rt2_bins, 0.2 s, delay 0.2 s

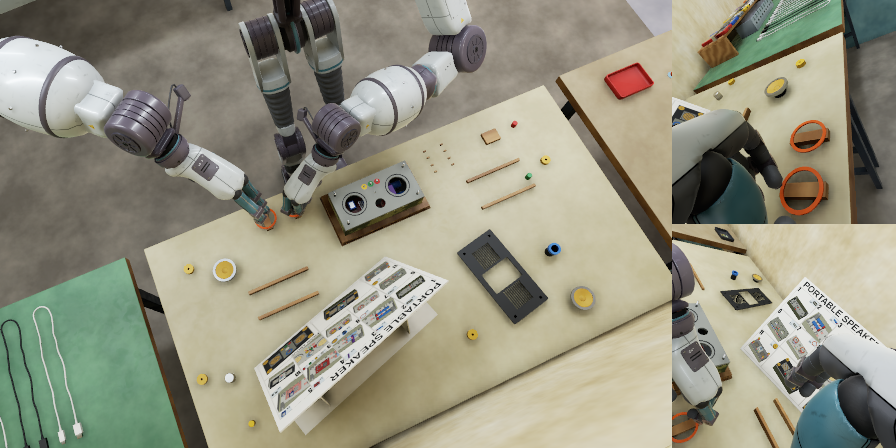R 439 -316 272, -1 0 -100, 82 57 0, 119, tips 21 -14 152, 30 130 154, 6 130 155. L 421 -167 40, 0 0 -100, -49 87 0, 18, tips 24 -32 133, 26 -85 135, 8 -55 93. Base. Camera 861 -262 1185, -29 12 -95, 41 91 -1

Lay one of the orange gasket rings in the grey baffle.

0 128 128 128 128 128 128 0 128 128 128 128 128 128 128 128 128 125 126 120 128 128 128 245 128 127 127 128 131 127 128 128 127 128 128 128
